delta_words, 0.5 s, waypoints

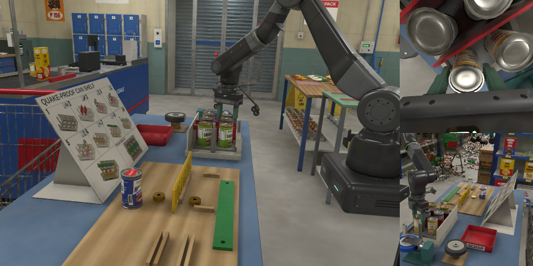R 124 332 1273, 0 100 0, -82 0 57, 59. Base. Camera 419, 1 29 96, 100 -4 0

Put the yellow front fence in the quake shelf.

R left 4 up 52 near 9 cw 1 B500499500
